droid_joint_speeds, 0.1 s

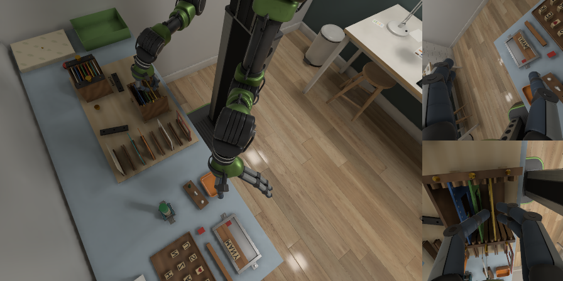R joints -33 -18 119 -19 -72 -146, 351 -80 126, -9 0 -100, -100 1 9, 11, tips 0 -13 145, 12 14 147, -12 14 147. L joints 38 0 133 0 -110 91, 335 535 319, -18 68 -71, 67 -45 -59, 126, tips 0 75 145, 12 -74 147, -12 -74 147. Torso joints 751. Base. Camera 521 545 917, -30 -30 -91, -83 55 9

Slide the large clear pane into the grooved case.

[-0.16, 0.16, 0.26, -0.04, -0.45, 0.01, 0.87, 0.000, -0.011, 0.002, 0.000, 0.000, 0.000, 0.000, 0.000, 0.000, 0.01, 0.00, 0.01, 0.00, 0.00, 0.00, 0.00, 0.000, 0.000, 0.000, 0.000, 0.000, 0.000, 0.000, 0.000, 0.000, 0.000, 0.000, 0.000, 0.00]
